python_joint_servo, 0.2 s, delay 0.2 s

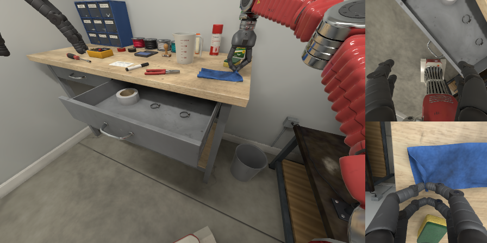R joints 134 39 -117 39 -70 101 125, 671 -488 932, 0 0 -100, 61 79 0, 0, tips 18 -8 143, 18 6 143, -18 6 143, -18 -4 142. L joints 156 18 -121 65 -43 101 -52, 582 145 1072, 0 0 -100, 0 -100 0, 126, tips 18 74 147, 18 -74 147, -18 -74 147, -18 74 147. Torso joints 204. Camera 187 -30 1130, 70 -27 -66, -36 -93 0
right.servo_j([2.336, 0.680, -2.046, 0.685, -1.216, 1.767, 2.173])
right.gripper.move(0.000)
right.move_thumb(0.018, -0.008, 0.143)
right.move_index(0.018, 0.006, 0.143)
right.move_middle(-0.018, 0.006, 0.143)
right.move_ring(-0.018, -0.004, 0.142)
left.servo_j([2.721, 0.310, -2.111, 1.131, -0.749, 1.770, -0.900])
left.gripper.move(0.126)
left.move_thumb(0.018, 0.074, 0.147)
left.move_index(0.018, -0.074, 0.147)
left.move_middle(-0.018, -0.074, 0.147)
left.move_ring(-0.018, 0.074, 0.147)
torso.move(0.204)

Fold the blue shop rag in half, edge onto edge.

right.servo_j([2.336, 0.680, -2.046, 0.685, -1.217, 1.766, 2.173])
right.gripper.move(0.041)
right.move_thumb(0.018, -0.028, 0.147)
right.move_index(0.018, 0.029, 0.147)
right.move_middle(-0.018, 0.027, 0.147)
right.move_ring(-0.018, -0.027, 0.147)
